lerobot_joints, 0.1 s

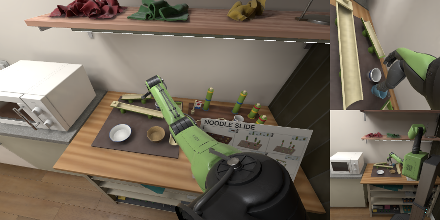R joints 44 24 58 -66 -6, 670 -449 121, -8 -34 -94, 98 -21 -1, 67, tips 15 5 125, 23 88 126, 6 87 125, -10 40 66. Torso joints 765. Base. Head -40 45. Camera 113 -53 693, 54 -45 -70, -64 -77 0
{"j1.pos": 43.6, "j2.pos": 23.5, "j3.pos": 57.8, "j4.pos": -65.9, "j5.pos": -5.8, "grip.pos": 70, "thumb_x.pos": 14.7, "thumb_y.pos": 5.4, "thumb_z.pos": 124.5, "index_x.pos": 23.3, "index_y.pos": 87.8, "index_z.pos": 125.6, "middle_x.pos": 6.0, "middle_y.pos": 87.5, "middle_z.pos": 125.3, "ring_x.pos": -9.8, "ring_y.pos": 40.4, "ring_z.pos": 65.9, "t1.pos": 764.7, "forward.pos": 0.0, "left.pos": 0.0, "turn_left.pos": 0.0, "pan.pos": -39.9, "tilt.pos": 44.8}

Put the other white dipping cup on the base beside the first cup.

{"j1.pos": 45.9, "j2.pos": 23.9, "j3.pos": 48.8, "j4.pos": -58.6, "j5.pos": -6.1, "grip.pos": 71, "thumb_x.pos": 14.7, "thumb_y.pos": 5.4, "thumb_z.pos": 124.5, "index_x.pos": 23.2, "index_y.pos": 88.4, "index_z.pos": 125.5, "middle_x.pos": 5.9, "middle_y.pos": 87.4, "middle_z.pos": 125.3, "ring_x.pos": -9.8, "ring_y.pos": 40.4, "ring_z.pos": 66.0, "t1.pos": 764.7, "forward.pos": 0.0, "left.pos": 0.0, "turn_left.pos": 0.0, "pan.pos": -39.9, "tilt.pos": 44.8}
